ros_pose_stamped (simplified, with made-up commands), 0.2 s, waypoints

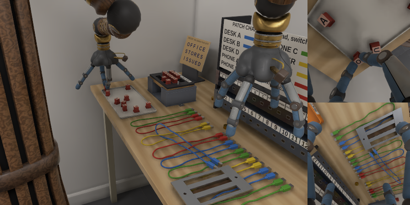R 359 -498 216, 0 0 -100, 0 100 0, 195, tips 0 -110 179, 109 0 179, 0 109 179, -109 0 179. L 456 326 42, 0 0 -100, -30 -95 0, 13, tips 0 15 179, 139 0 163, 0 -17 179, -140 0 163. Camera -273 -792 550, 62 66 -42, 73 -69 0
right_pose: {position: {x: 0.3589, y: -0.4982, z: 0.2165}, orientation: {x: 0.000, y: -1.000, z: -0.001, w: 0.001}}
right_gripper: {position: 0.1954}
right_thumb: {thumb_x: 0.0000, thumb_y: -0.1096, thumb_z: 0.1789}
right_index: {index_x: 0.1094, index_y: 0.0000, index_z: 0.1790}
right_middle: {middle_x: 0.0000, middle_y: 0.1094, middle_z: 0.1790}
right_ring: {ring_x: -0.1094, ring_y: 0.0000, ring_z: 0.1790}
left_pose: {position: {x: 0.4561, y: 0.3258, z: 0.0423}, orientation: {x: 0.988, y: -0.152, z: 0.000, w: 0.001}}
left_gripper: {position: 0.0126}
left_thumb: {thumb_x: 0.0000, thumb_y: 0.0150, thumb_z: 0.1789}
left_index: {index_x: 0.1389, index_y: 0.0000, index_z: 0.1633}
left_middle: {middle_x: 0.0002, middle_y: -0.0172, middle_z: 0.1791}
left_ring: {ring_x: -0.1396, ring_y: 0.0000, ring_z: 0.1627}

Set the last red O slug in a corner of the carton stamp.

right_pose: {position: {x: 0.3588, y: -0.4983, z: 0.2165}, orientation: {x: 0.000, y: -1.000, z: 0.000, w: 0.000}}
left_pose: {position: {x: 0.4629, y: 0.3153, z: 0.0749}, orientation: {x: 0.988, y: -0.152, z: 0.000, w: 0.001}}
left_gripper: {position: 0.0000}
left_thumb: {thumb_x: 0.0000, thumb_y: 0.0120, thumb_z: 0.1774}
left_index: {index_x: 0.1372, index_y: 0.0000, index_z: 0.1645}
left_middle: {middle_x: 0.0002, middle_y: -0.0129, middle_z: 0.1773}
left_ring: {ring_x: -0.1370, ring_y: 0.0000, ring_z: 0.1647}
